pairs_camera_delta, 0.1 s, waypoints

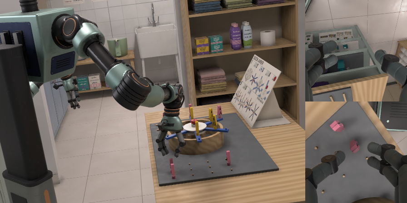R 71 198 1647, -2 99 17, -84 -10 54, 32, tips 0 -25 145, 12 24 147, -12 24 146. L -388 5 2179, 27 84 47, 2 -49 87, 54, tips 0 36 145, 12 -35 147, -12 -35 146. Base. Camera 789, -12 -95 -30

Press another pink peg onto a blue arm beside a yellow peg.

R: position x=+5 y=+18 z=+6 rotation rx=+0.0 ry=+0.1 rz=+0.0 grip=-9 thumb thumb_x=+0 thumb_y=+4 thumb_z=+0 index index_x=+0 index_y=-4 index_z=+0 middle middle_x=+0 middle_y=-3 middle_z=+0 | L: position x=-1 y=+0 z=+1 grip=-1 thumb thumb_x=+0 thumb_y=+0 thumb_z=+0 index index_x=+0 index_y=+0 index_z=+0 middle middle_x=+0 middle_y=+0 middle_z=+0 | base forward=+0 left=+0 turn_left=+0.0
